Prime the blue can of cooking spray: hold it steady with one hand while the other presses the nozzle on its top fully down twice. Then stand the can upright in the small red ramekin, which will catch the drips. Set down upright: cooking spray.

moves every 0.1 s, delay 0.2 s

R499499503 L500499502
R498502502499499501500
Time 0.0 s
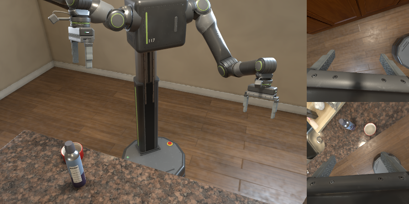C534 R433598452496596472438519576110e381541516 L614668471498595470425518563110e596648551

R497505500498497502500
R495512495496495503500 L501500501
R492520491494492505500
R492527488493489506500e484556481
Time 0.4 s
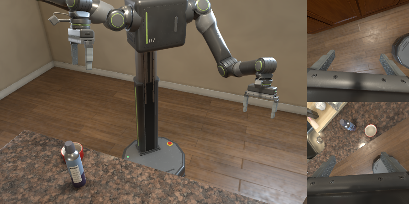C534 R433600451494595470436520574110e380543516 L614668471498595470425518563110e596648551

R493531486492488507500e492530490
R493533486491487507500e499509498
R494533489491487507500e497513498
R494533491491487507500e492529498
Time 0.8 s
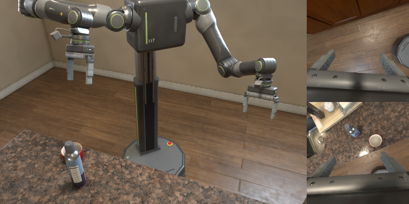C534 R430613443492591458422521560110e375558510 L614668471498595470425518563110e596648551

R494534491491487507500e488553499 L500499502
R493534490490487506500e489560501
R493534489490487506500e492559507
R492533491490487507500
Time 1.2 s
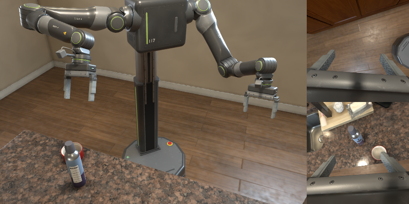C534 R428631437494582443409519537110e371576510 L614668471498595470425518563110e596648551

R493532491490488508500
R493529490490488508500
R493528489490488507500
R493526489490488507500
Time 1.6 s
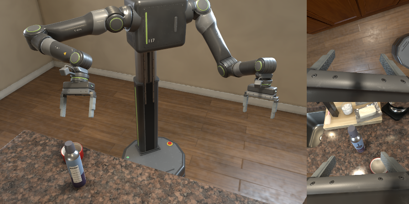C534 R425646432498572431402512516110e370600516 L614668471498595470425518563110e596648551

R495524488490489507500
R497519488491491506500
R500514490493493504500
R501509493495494503500
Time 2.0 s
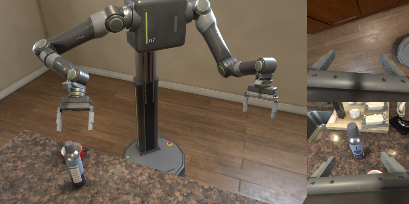C534 R422657426503561421400503498110e372617524 L614668471498595470425518563110e596648551

R501505496497496502500
R501501499
hold
hold
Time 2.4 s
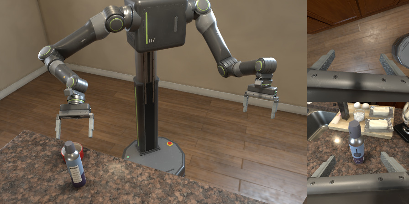C534 R423661423506558419400500492110e374623526 L614668471498595470425518563110e596648551

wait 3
R500498503
R500497503
hold
hold
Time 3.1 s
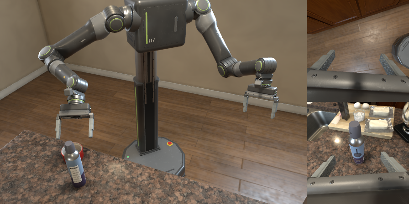C534 R423660423506558419400500492110e374622525 L614668471498595470425518563110e596648551

R501499502
R501500502499500500480
R501503498498500500500
R501509493497500500500
R501516486494500499500
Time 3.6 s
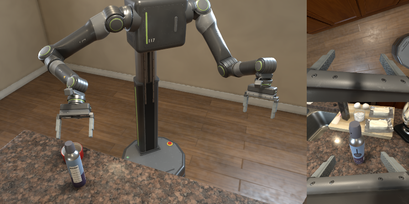C534 R423660423506557418400500492110e375624526 L614668471498595470425518563110e596648551

R502522480491500499500
R502524476489500499500
R503522474489500500500
R503518477493500500500
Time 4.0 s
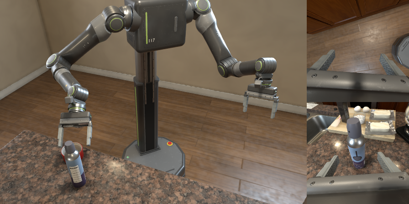C534 R423669415507548413400500492090e385640527 L614668471498595470425518563110e596648551

R502513481
R501508485499500500500
R501505487499500500460
R501504490500500500460
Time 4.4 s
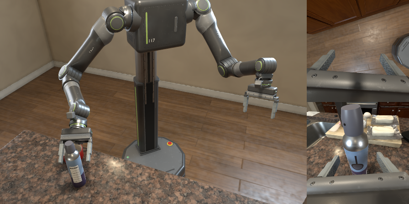C534 R424677405508541409400500492090e394647523 L614668471498595470425518563110e596648551

R501503492500500500460
R501501496
R501499500500500500460
R501498502500500500460
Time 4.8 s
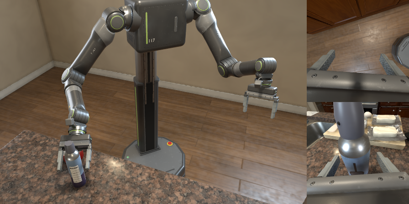C534 R425679400508540409400500492080e397649519 L614668471498595470425518563110e596648551

R500498502500500500460
R500499502500500500490
R500499502500500500490
R500499502500500500490
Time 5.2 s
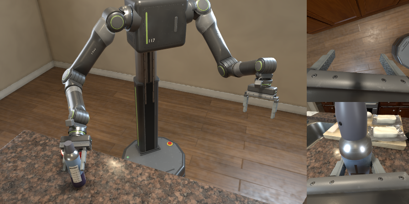C534 R425679400508541409400500492051e397649519 L614668471498595470425518563110e596648551

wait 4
R501493502 L496498499499500501460
R501486502 L491496495499501502460
R503475501 L482493489498502503460
R507466501 L473490483498502504500
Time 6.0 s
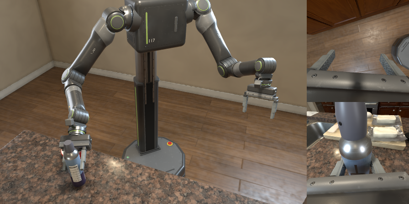C534 R425677400508541409400500492051e396647519 L612668470496595470425517563110e595648550

R518463502499499500500 L465486479498502505500
R531467503499498500500 L461482476497503506460
R542478503499497500500 L460480476497503507460
R549489502500497500500 L460478476497503507460
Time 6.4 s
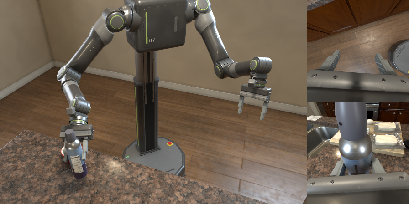C534 R432663400509540409400500490051e395644516 L597662460488593466426514566071e588645541

R551495503500497500500 L460476476496503507460
R551497503500497500500 L460475477496503507460
R550498504500496500500 L459475478496503507472
R550498504499496500500 L459474478496503507500
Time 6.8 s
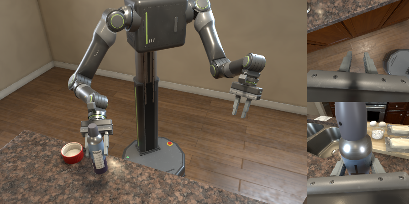C534 R454660401513541410401500486051e411654513 L579652448477590463428510568013e579639531

R550499504499497500500 L460474479497503508500
R550499503500497500500 L460474479497503508500
R551498503500496500500 L460475479496503507500
R550498504500496500500 L459475478496503507500
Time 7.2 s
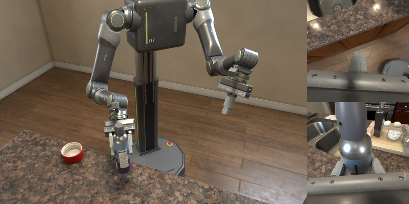C534 R476660402517540410402500481051e432662512 L561641437465585460430505571000e572631523

R547499504 L458476479496503507500
R544498503500498499500 L458476480496503507500
R537498503500498499500 L457478480496503507500
R528498503 L456480480496503507500
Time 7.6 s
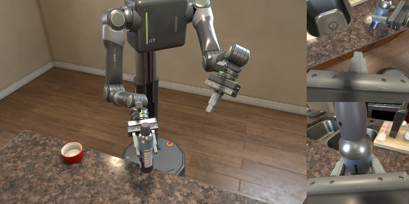C534 R495660403521540411403500478051e447664512 L545632428456579457433503574000e567624517

R517499503500499500500 L455482481496503507500
R510498502 L455484481496502507500
L455488483496501506500
R502498502 L458492485496501505500
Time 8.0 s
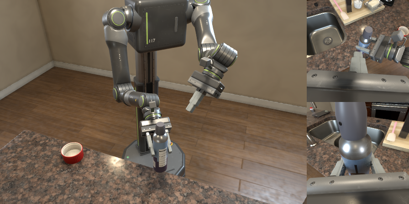C534 R506660403522540411403500476051e459664512 L525624417446572456436500577000e559612512

L466496488496500504500
L475499492496499503500
L484501497
L492500501
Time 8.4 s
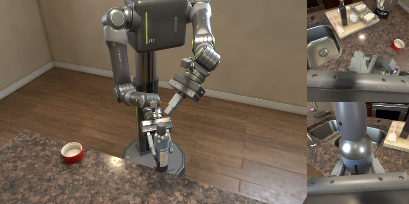C534 R506660403523540411403500476051e460664512 L506622409441565452437499577000e549598508

L498499503
hold
L501498505
hold
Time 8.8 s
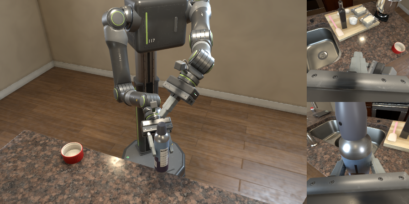C534 R507660403523540411403500476051e460664512 L504622408441564451436500577000e547594508

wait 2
L501502506
L501506506
L501510506
L501513507
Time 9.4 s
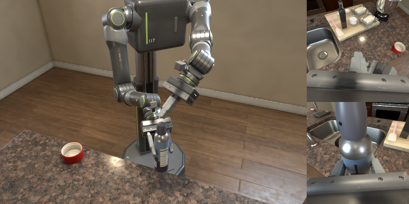C534 R506660403522540411403500476051e460664512 L504623408441564451436500577000e547596508

L501513506
L501512505
L501511505
L501512506
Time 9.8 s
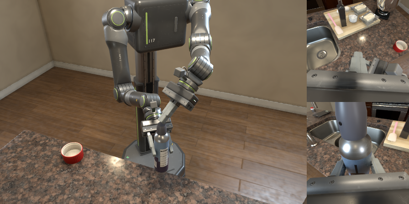C534 R506661403522541411403500476051e460664512 L504629408441564451436500577000e547599508

L501514506
L502515507
L502516508
L502516508
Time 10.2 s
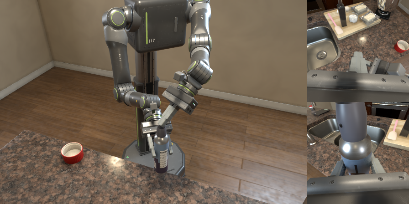C534 R506662404522542412403500476051e460664513 L504632408440563450436501577000e547600509

R501489502 L502515509502500499500
hold
hold
hold
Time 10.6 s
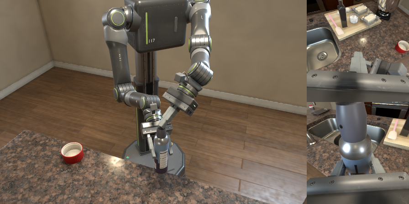C534 R506663403522542412403500476051e460664513 L504632407440562449436501577000e547601509

L501507509
L501500509
L501494509
L502491508
L502494507
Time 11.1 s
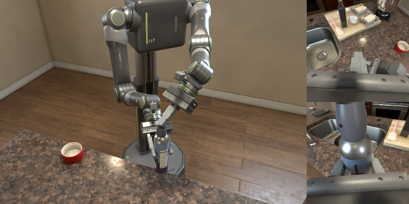C534 R506661403522541411403500476051e460664512 L504630408440562450436501577000e547601509

hold
L501505505
L501511504
L501515505
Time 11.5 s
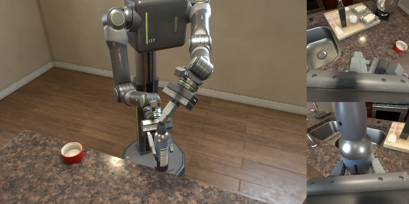C534 R507660403523540411403500475051e460664512 L504628409441564451436500577000e547600509

L501517506
L501517507
L502516508
L502515508
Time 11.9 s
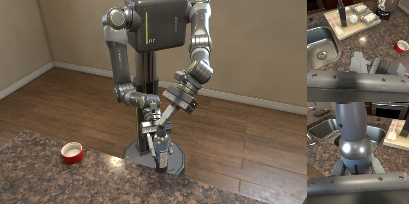C534 R506662404522542412403500476051e460664513 L504631408440563450436501577000e547601509

hold
hold
hold
L502506510
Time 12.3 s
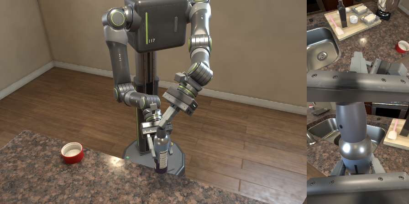C534 R506663404522542412403500476051e460664513 L504632407440562449436501577000e547600509

L502495510
L502479509
R500495503 L504465509
R494503506 L510454513
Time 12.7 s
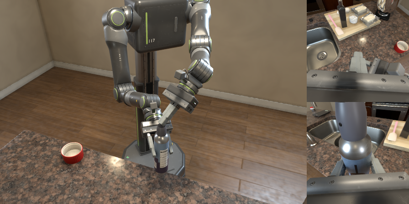C534 R507659403523539411403500475051e460664512 L504628409440563451436500577000e548601509

R487504508 L516454517500500499540
R476502511 L518460519500500500540
R464500513500501501500 L518465517500500500540
R456500516500502500500 L512475513500501500540
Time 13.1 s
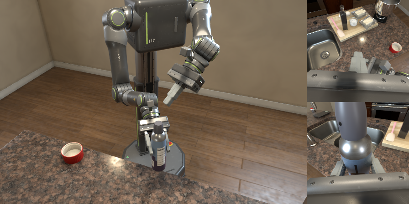C534 R501660405523540411403500476051e454665514 L510609414441564451436500577000e552602509

R452500517500503500500 L507485508500501500540
R450500518500504500500 L503493505500500500540
R450500518500505500500 L501497504500500500540
R450499517500505501500 L501499503500500500540
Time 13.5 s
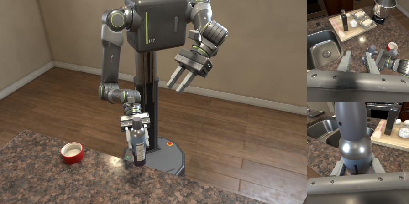C534 R479660412519540410402501480051e434666520 L513602417441564451436500577048e554601508

R451499517500505501500 L502499502500500500540
R450499518500505500500 L501499502500500501533
R450499518499505500500
R450499518500505500500
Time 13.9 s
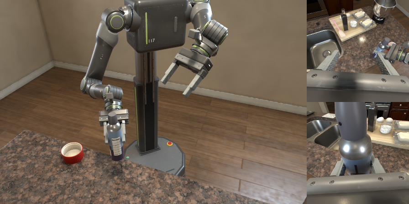C534 R457661419512541409401500487051e410659527 L513602417441564451436500577105e555601508

R450499518500505500500 L501499503
R450499518500505501500
R451499517500505501500
R452499517499505500500
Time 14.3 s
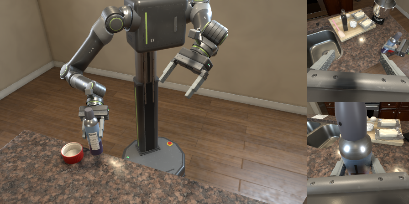C534 R434661426505541409400500494051e386643534 L513602417441564451436500577109e555601508

R455499516499504500500
R463499514500503500500
R472498511500502500500
R482498507
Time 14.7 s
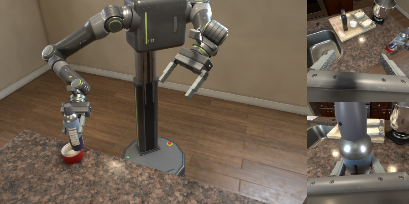C534 R416661432501540408400500499051e373626538 L513602417441564451436500577109e555601508

R490498505500501500500
hold
hold
R500499502
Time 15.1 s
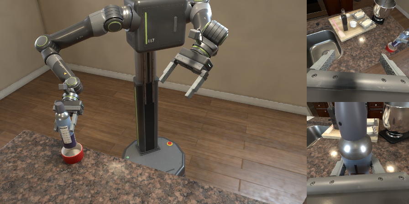C534 R409661434499541409400500501051e367614539 L513602417441564451436500577109e555601508

hold
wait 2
L501498504
L501498505
hold
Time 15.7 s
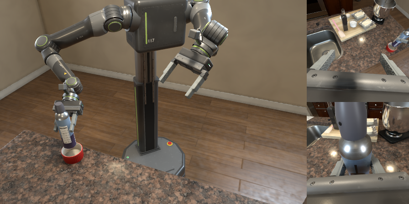C534 R409661434499541409400500501051e367614539 L513602417441564451436500577109e555601508

hold
hold
R501507502
R502516503 L501498503
R502522503
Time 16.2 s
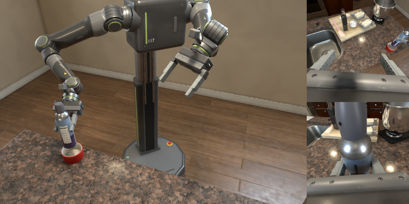C534 R409662434499541409400500501051e368616540 L513601418441564451436500577109e555602509

R501525502
R500522502
R500515502
R501511502
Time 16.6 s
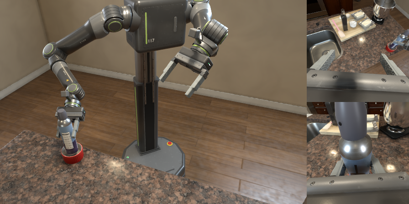C534 R409673434499540409400500501051e374630545 L513601418441564451436500577109e555602508

R501508502
R501503502
R500501502500501500500
hold
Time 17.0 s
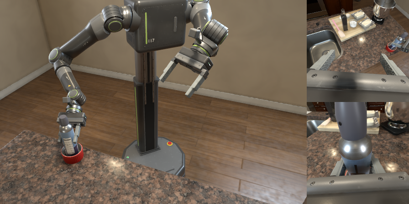C534 R409677434499540409400500501051e376633546 L514601418441564451436500577109e555602508

hold
R499501502500500499540
R499500502500500499540
R499500502500501500540
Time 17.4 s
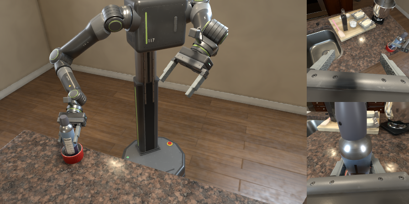C534 R409677434499540408400500501051e377634546 L514601418441564451436500577109e555602508

R500499502500501500540
R501497503500500500540
R500496505500500500530
R500494511
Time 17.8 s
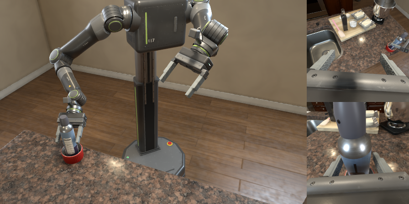C534 R409677434499540408400500502087e376634547 L514601418441564451436500577109e555602508

R501492518
R501488528
R501483536
R501478539
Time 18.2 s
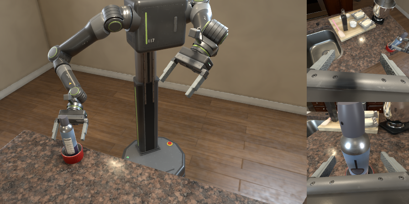C534 R409675438498540409400500502110e374631549 L514601418441564451436500577109e555602508

R502474539
R502475533
R501478525
R501484517
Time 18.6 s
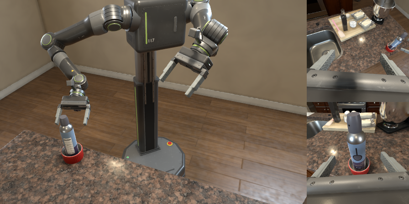C534 R409665456499541409400500502110e364609555 L513601418441564451436500577109e555602508

R501489511
R500494506
hold
hold
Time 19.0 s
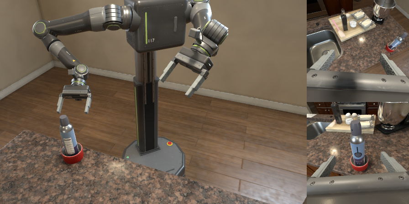C534 R410659463499541409400500501110e362598552 L514601418441564451436500577109e555602508

hold
hold
hold
hold
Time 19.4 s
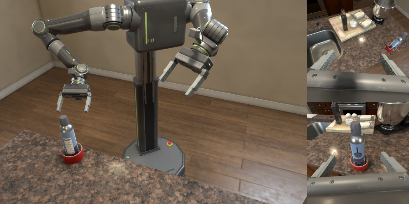C534 R409659463498540409400500502110e362598553 L514601418441564451436500577109e555602508

hold
hold
hold
hold
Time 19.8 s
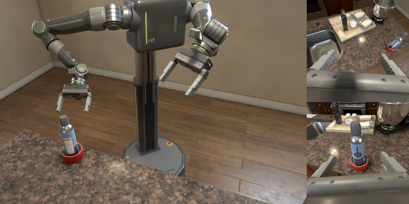C534 R409659463498540409400500502110e362598553 L514601418441564451436500577109e555602508

done
